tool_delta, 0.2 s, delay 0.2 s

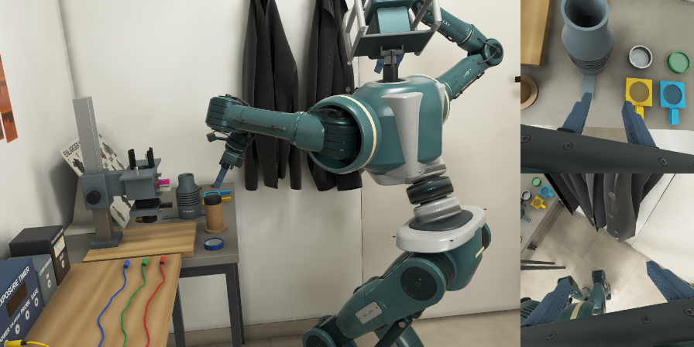R 395 140 1630, -33 91 27, 64 1 77, 110. L -172 466 1582, -49 87 3, 7 0 100, 45. Base. Camera 562, -2 27 96, 100 7 0

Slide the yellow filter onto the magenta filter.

R500500500500500500500 L471572524496501504500
